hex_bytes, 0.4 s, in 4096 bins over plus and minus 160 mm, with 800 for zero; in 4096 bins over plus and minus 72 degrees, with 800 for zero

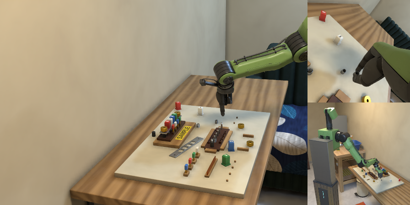R 250 595 1495, 4 100 1, 19 -2 98, 2, tips 15 35 125, 16 59 126, 6 44 68, -10 41 61. Base. Camera 1491, -2 34 94, 100 5 0

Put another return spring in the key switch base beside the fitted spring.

8904FA71E82D761AC5FFF800800800800800800800800800800800800800800800
